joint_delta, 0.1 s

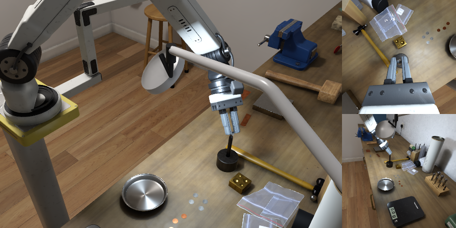R joints -50 40 103 -59 47 -55, 512 287 127, 55 -32 -77, -50 -87 0, 12. Camera 790 -283 669, -50 60 -63, 76 64 1

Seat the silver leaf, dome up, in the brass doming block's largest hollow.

R500496501503502496498
